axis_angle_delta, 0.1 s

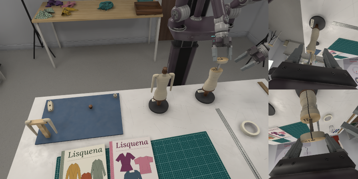R 478 -39 347, 67 0 -74, 0 100 0, 78. L 479 99 293, -4 -67 -74, 100 1 -7, 69. Base. Camera 1248 -661 975, -68 9 -73, 12 99 1

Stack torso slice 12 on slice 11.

right position: 0.0 0.1 -1.7; gripper: 6.9
left rotation: 0.97 0.23 0.11 0.1
base: 0.0 0.0 0.0
